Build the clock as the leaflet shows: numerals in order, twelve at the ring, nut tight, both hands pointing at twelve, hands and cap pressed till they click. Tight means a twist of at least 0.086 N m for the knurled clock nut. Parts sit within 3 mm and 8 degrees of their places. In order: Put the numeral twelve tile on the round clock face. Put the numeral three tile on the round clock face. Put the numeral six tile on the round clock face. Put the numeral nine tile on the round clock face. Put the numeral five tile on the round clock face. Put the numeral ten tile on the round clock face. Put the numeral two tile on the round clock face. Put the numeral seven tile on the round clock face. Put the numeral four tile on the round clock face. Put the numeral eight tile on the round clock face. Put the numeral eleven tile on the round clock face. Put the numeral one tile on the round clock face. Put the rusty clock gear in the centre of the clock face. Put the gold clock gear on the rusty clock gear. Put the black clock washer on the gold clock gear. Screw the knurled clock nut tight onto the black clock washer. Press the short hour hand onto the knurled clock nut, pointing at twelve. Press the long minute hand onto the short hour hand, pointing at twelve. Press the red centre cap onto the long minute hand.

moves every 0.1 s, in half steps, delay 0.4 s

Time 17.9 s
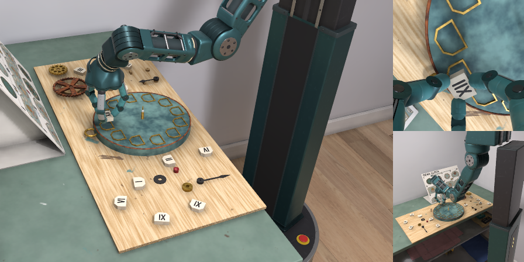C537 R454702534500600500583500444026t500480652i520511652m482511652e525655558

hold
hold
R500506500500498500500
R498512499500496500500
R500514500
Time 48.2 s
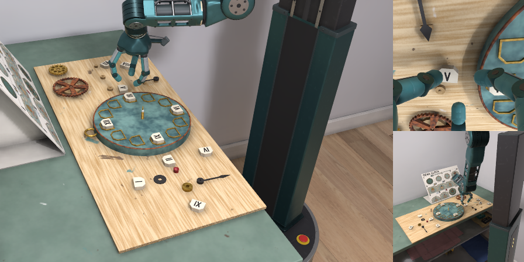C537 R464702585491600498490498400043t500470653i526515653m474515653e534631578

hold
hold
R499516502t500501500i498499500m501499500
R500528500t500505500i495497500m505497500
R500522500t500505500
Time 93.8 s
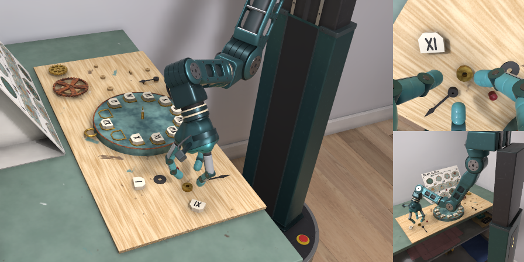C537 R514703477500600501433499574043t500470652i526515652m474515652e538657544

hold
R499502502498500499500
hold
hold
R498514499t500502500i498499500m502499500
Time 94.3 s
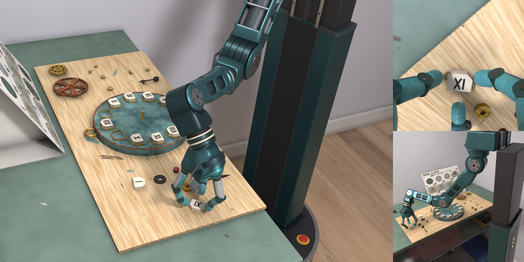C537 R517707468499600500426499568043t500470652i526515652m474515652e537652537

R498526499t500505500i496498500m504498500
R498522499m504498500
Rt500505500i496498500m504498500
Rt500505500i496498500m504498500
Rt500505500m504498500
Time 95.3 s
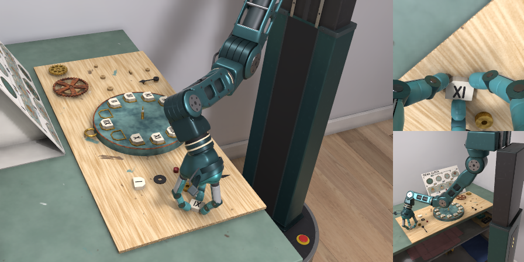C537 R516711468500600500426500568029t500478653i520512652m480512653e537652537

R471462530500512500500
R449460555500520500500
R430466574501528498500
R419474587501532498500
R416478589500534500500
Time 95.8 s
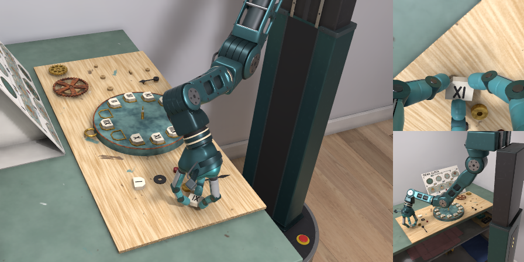C537 R513706471500600500429500570027t500479652i519511652m481511652e536653539

R414484588502536501500
R416488589502538501500
R416492589502538501500
R416496589502536501500
R415500586502536501500
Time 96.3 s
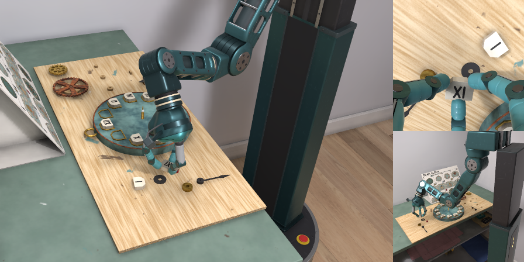C537 R495699490500600499449501586027t500479652i519511652m481511652e532657549

R417504586500536500500
R427514575500530500500
R445520559502522501500
R469524534502512501500
R489520512
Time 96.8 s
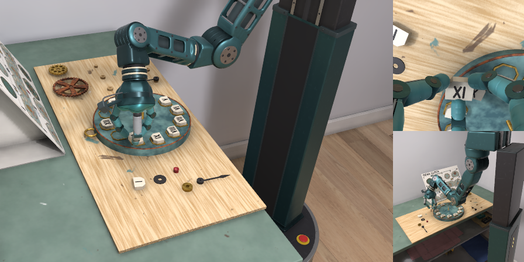C537 R471698515500600499484501599027t500479652i519511652m481511652e525658562

R497514501
hold
R501500498
hold
R502500501500502500500
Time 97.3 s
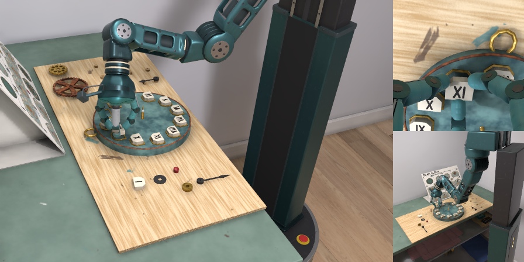C537 R463703524501600500494500600027t500479652i519511652m481511652e522658566

R500500500
R500502500502502501500
R499506497502504501500
R499510497502504501500
R500512500
R502510501
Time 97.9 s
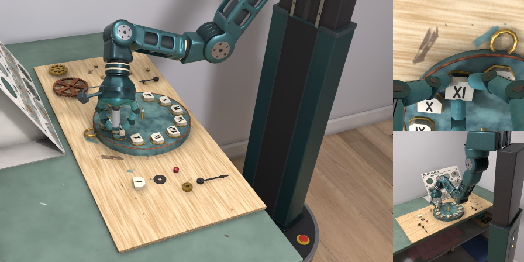C537 R463704524500600500495500600027t500479652i519511652m481511652e522658566

hold
hold
hold
Rt500502500i497498499m503498499
R498498499t500501500i499500500m501500500
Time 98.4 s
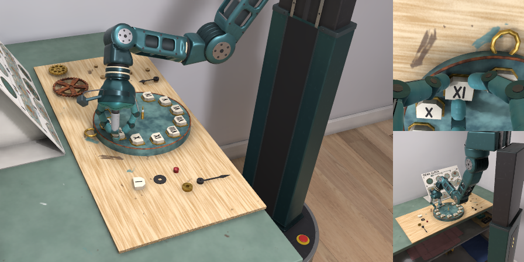C537 R463706524500600501497499600027t500479652i519511652m481511652e523658566

Rt500499500i501500500m499500500
R500498500t500498500i502501500m499501500
Rt500498500m498501500
R500498500t500497500i502501500m498501500
R500492500t500494500i505503500m495503500
R500486500t500494500
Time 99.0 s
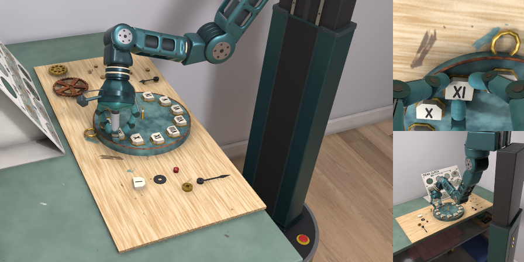C537 R463706523500600501497499600029t500478652i520511652m480512653e523658565

R500478500
R503472495500498500500
R515472467500486500500
R530476437500472500500
R542488409500460500500
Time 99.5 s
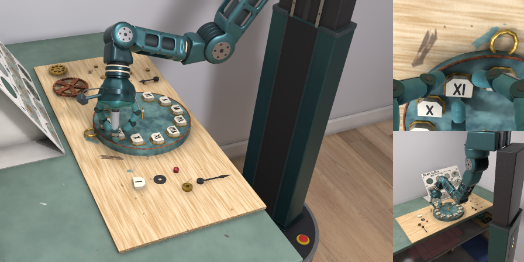C537 R463704523500600501497499600041t500471652i525514652m475515653e523658565

R550500395499454497500
R553510388499450497500
R551518393498452499500
R545528409498462499500
R535534428498472499500
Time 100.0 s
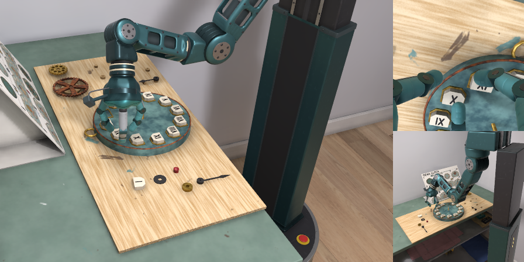C537 R468698512499600501479499598043t500470652i526515652m474515653e522656559

R522534457497484501500
R509526482497494501500
R502514496
hold
R499500502500500500500
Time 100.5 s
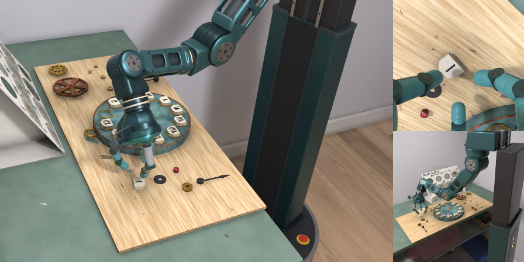C537 R481705485500600501443499582043t500470652i526515652m474515653e520648543

hold
R500504500t500503500i498499500m503498500
R500516500t500505500i496498500m505497500
R500526500t500505500i496498500
R500520500t500505500i496498500m505497500
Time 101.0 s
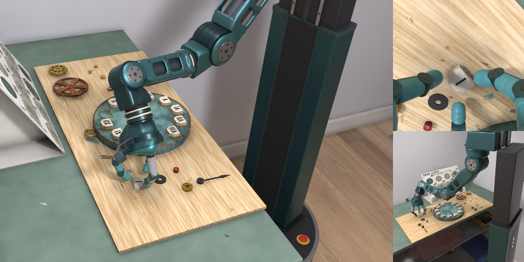C537 R482708484500600500443500582043t500470652i526515652m474515653e520647543

Rt500505500i496498500m505497500
Rt500505500i496498500m505497500
Rt500505500i496497500m501499500
Rt500503498i496498498m505497497
R500498500t500505497i492496496m509495495
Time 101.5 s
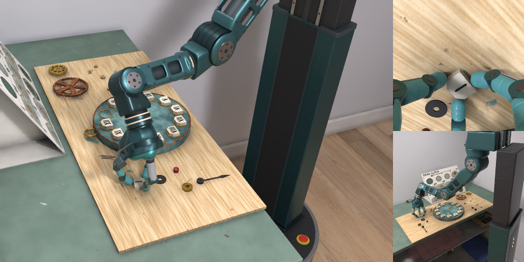C537 R482712484500600500442500582031t500477652i521512652m480512653e520647543

R500492500t500504498i494497497m507496497
R499482502499498502500t500503499i495497498m505497498
R497460510493494505500
R494440520486490513500
R491442531473476531500
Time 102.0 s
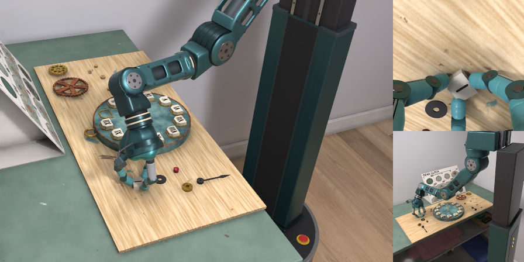C537 R482711484500600500443500582026t500479652i520511652m482510652e520647543

R490456537461462550500t500504498i494497497m506497497
R489464544461448563500t500505498i494496497m507496497
R486468549469438576500i493496497
R482472552488432584500
R479476554510432586500
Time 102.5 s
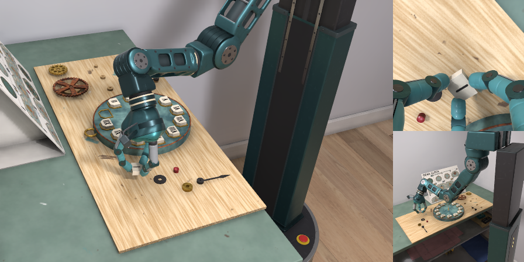C537 R480701487489599489435501576027t500479652i520511652m482511653e525654550

R474478554529434583500
R473480556547436578500
R472482558560438572500
R472486558570442565500
R472490558576444562500
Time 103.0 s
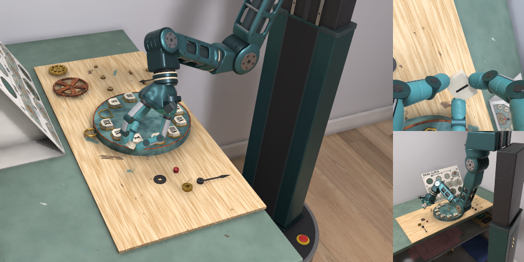C537 R475692499448571453415460534026t500479652i520511652m482511652e541666567

R471492555581444556500
R471494557585444549500
R471496557589442542500
R471500557590440531500
R469504556591436516500
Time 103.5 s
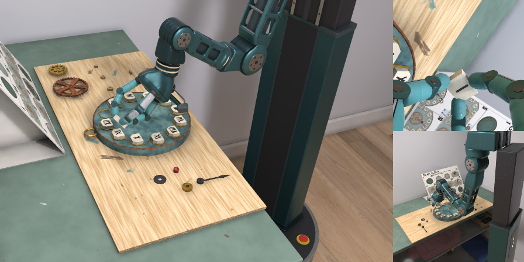C537 R467687516434559453464421451026t500479652i520511652m482511652e546668569

R468508553589434497500
R467510551584432478500
R466518548574432457500
R466526548563434440500
R470540545547446439500
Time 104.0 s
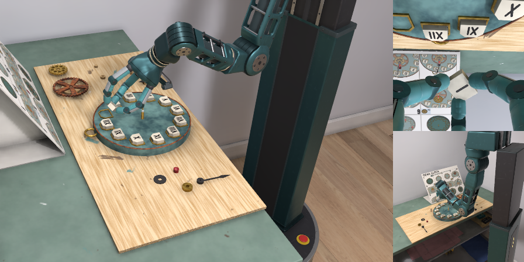C537 R460687531441574468525479405026t500479652i520511652m482511652e545667569

R476556542529464452500
R487560529513482471500
R495544513504494488500
R501522503
R501508498
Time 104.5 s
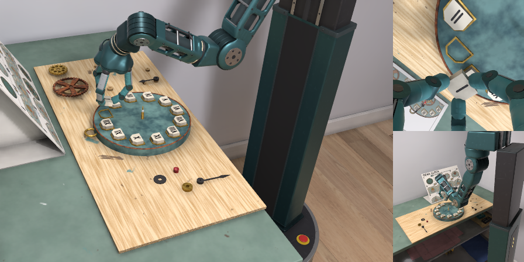C537 R453695544491600497572504431026t500479652i520511652m482511652e525659563

hold
hold
R500500500
R500502500500498500500
R500506500500494500500
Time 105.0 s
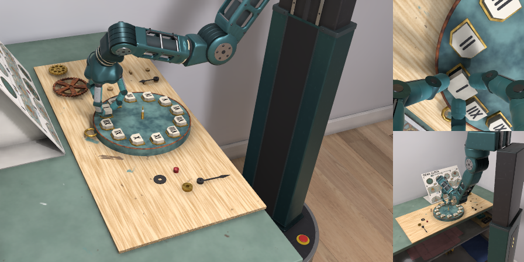C537 R452703547500600500575500434026t500479652i520511652m482511652e524658563

R499512502500494500500
R499514502
R500510500
hold
hold
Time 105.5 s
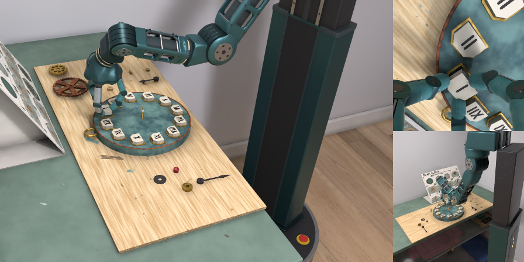C537 R452704547500600500577500436026t500479652i520511652m482511652e524658564

R500500500
hold
Rt500502499i496498499m504498499
R500498500t500501500i499500500m500500501
Rt500499500i501500500m499500500
R500498500t500498500i501501500m499501500
Rt500497500i502501500m498501499
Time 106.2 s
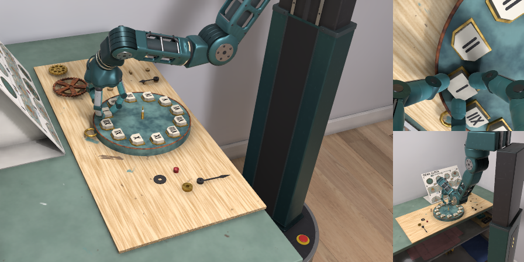C537 R452706547500600500577500437026t500479652i520511652m482511652e524658564

Rt500497500i502501500
R500496500t500495500i504502500m495503500
R500488500
R500482500t500497500
R500478500
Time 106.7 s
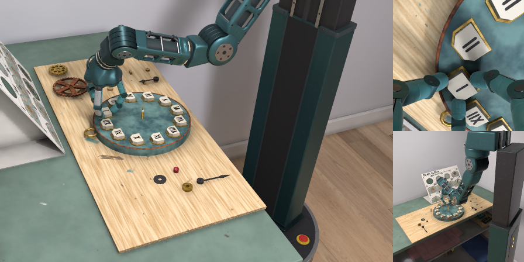C537 R451706547500600500577500437031t500477652i522512653m480512653e524658564

R500480500t500499500
hold
hold
hold
R494492508t500495500i504503500m495503500
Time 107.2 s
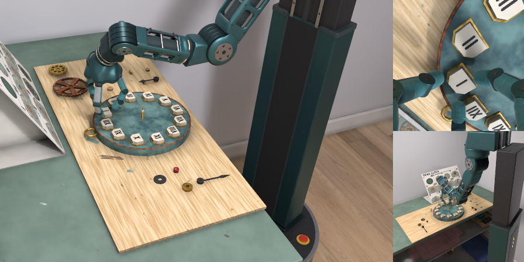C537 R451702547500600500577500437041t500471652i525515653m475514653e524658564

R484484519500502500500t500489500i509505500m490506500
R465484541t500485500i513508500m487508500
R450488562500504500500t500483500i515509500m485509500
R434494580t500483500i516509500m485509500
R424502591t500483500i516509500m484509500
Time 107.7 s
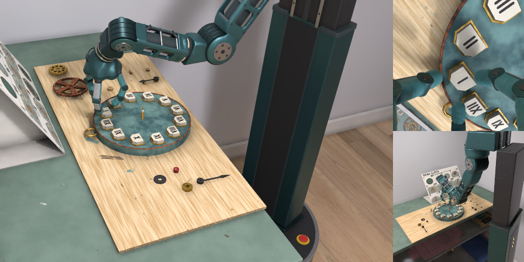C537 R451700548500600500577500437047t500468652i527516653m472516653e523658564

R421510596t500486500i514508499m487508499
R424518594
R433528582
R446534565
R469532538
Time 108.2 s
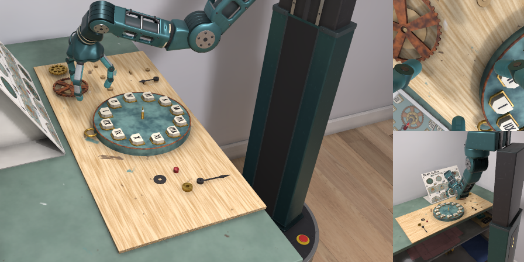C537 R433699569501600500576499435105t500439653i552530653m448530653e510651571

R487526516
R498516504
hold
R501502498
hold
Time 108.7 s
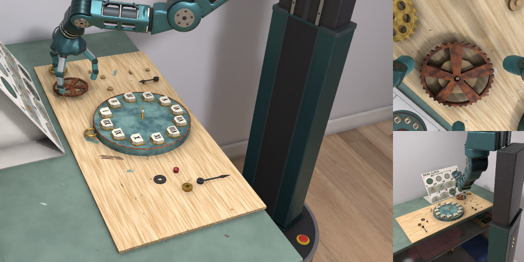C537 R422707584501600499576499435113t500435653i557533652m444532652e500642578

hold
R499514497t500506500i497498500m503498500
R499526497t500508500i495497500m505497500
R501520498t500506500i495497500
R500506500t500501500i495497500m505497500
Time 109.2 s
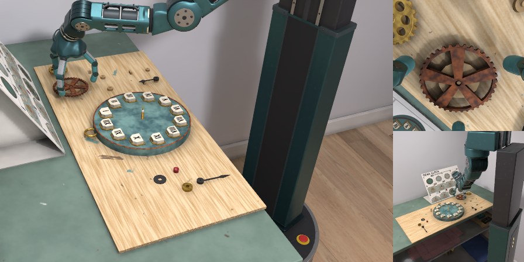C537 R422708584500600500576500435113t500435653i557533652m444532652e501642577

Ri495497500m505497500
Rt500500499i495497500m505497500
Rt500502500i500500501m500500501
R500498500t500504500
R500492500t500502500i494496500m506497500
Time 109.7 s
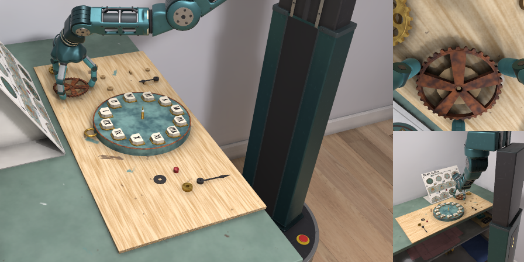C537 R422711583500600500576500435100t500442653i551529652m450529652e500642577

R503484499t500505500i487493499m513493499
R514464489500498500500t500509500i483490498m517491498
R533448476500494500500i484491499m515492499
R556440461500486500500i485492499
R575440451501480498500
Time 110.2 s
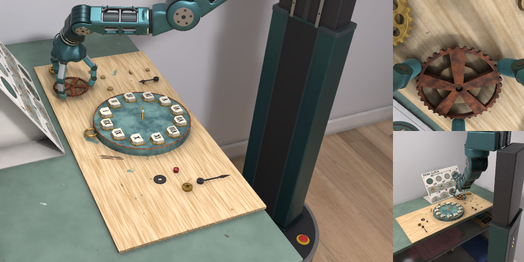C537 R422710583500600500576500435097t500443652i549529652m451528653e500642577

R588442444501476498500
R594444436501472498500
R600446433499468497500
R603450432499468497500
R604452430499466497500
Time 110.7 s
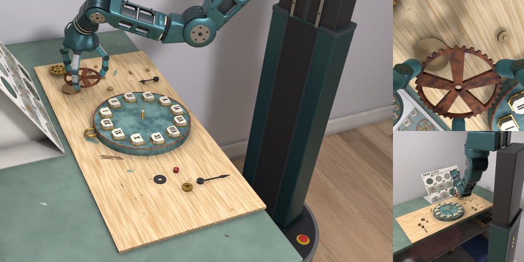C537 R436695574499600500584501445096t500443653i549528652m452528652e515654574

R604452430499462497500
R598456433499464497500
R587464441499468497500
R566476455502476496500
R542484470501484498500
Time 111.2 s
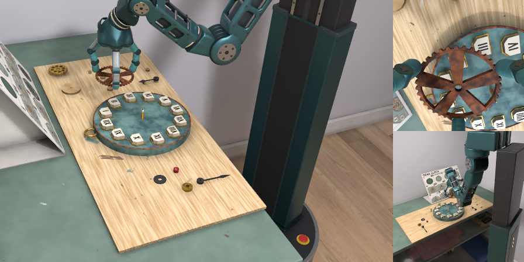C537 R463681556499600500596501473096t500443653i549528652m452528652e530663570

R522494484499492497500
R507498495499496497500
hold
hold
hold
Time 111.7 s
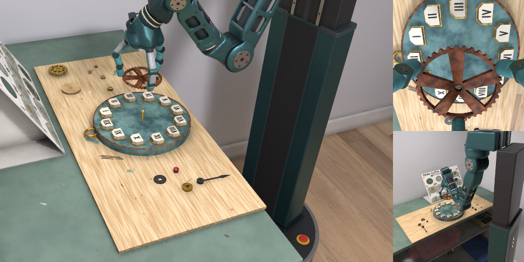C537 R478675546499600500600501491096t500443653i549528652m452528652e536664567

R500506500e500506500
R500520500e500520500
R500536500e502536501
R500548500e505544503
R500550500e505544503
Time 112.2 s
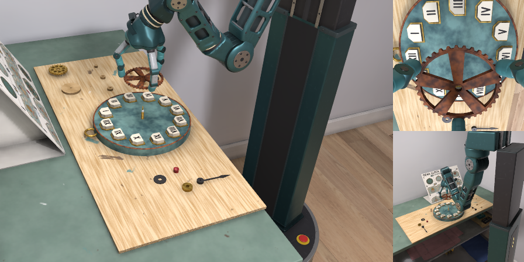C537 R478675546500600500600500492096t500443653i549528652m452528652e536664567

R501546498e504544502
R501544498i485493499m515493499e502544501
R500540500i485493499m515493499e500542500
R500536500i485493499m515493499e498540499
R500526500i485493499m515493499e491538495
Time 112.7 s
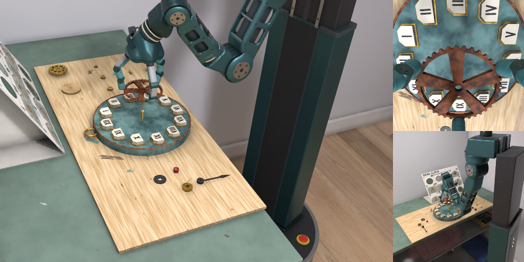C537 R478687546500600500600500492096t500443653i549528652m452528652e537675567

Ri485493499m515493499
R500502500i485493499m515493499
Ri485493499m515493499
Ri485493499m515493499
Ri485493499m515493499
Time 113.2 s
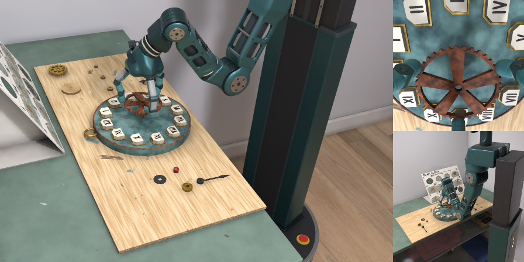C537 R478695545500600500600500492096t500443653i549528652m452528652e536685567

R500502500i485493499m515493499
R500506500i485493499m515493499
R502512501i485493499m515493499
R502520501i485493499m515493499
R500526500i485493499m515493499
R500528500i485493499m515493499
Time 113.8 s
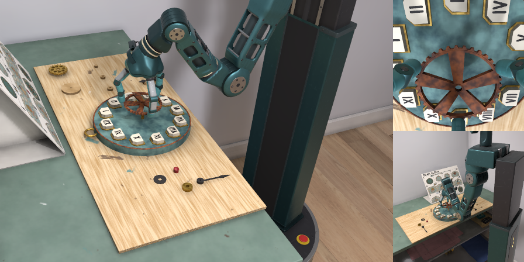C537 R478695546500600500600500492096t500443653i549528652m452528652e536684567

R500528500i485493499m515493499
R500528500i484493499m515493499
R500528500i484493499m515493499
R500522500i484493499m515493499
R500514500i484493499m515493499
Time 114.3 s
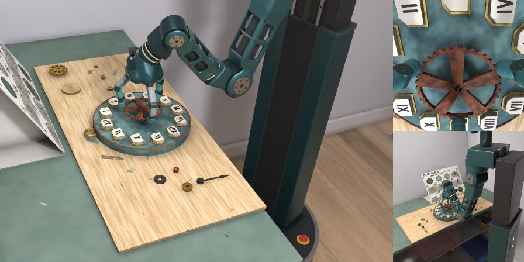C537 R478701546500600500600500492096t500443653i549528652m452528652e540686569

Ri484493499m515493499
Ri484493499m515494499
Ri485493499m515494499
Ri485493499m515494499
Rt500506500i489495500m511496500
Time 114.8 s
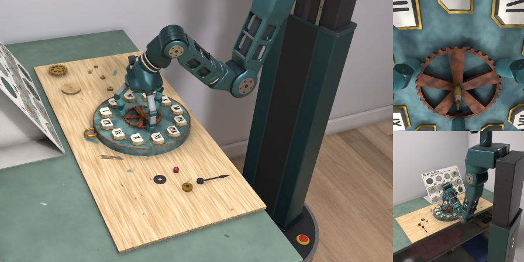C537 R478706546500600500600500492096t500443653i549528652m452528652e543687570

Rt500502500i497499500m503499500
R500500500t500499500i501500500m499500500
Rt500499500i501501500m499501500
Rt500498500i501501500m498501500
Rt500497500i502501500m498501500
R500498500t500494500i505503500m494504500
R500494500m493504500
R500486500m495503500
R500470500m499501500
R500456500
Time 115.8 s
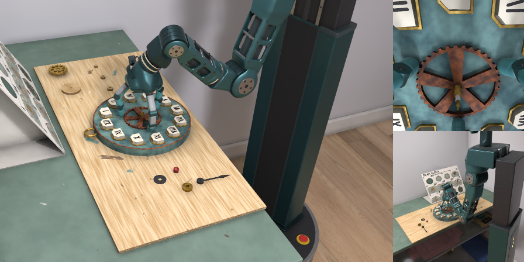C537 R478706546500600500600500492105t500438653i553530652m448530652e543687570

R500448500
R500452500
R500472500
hold
hold
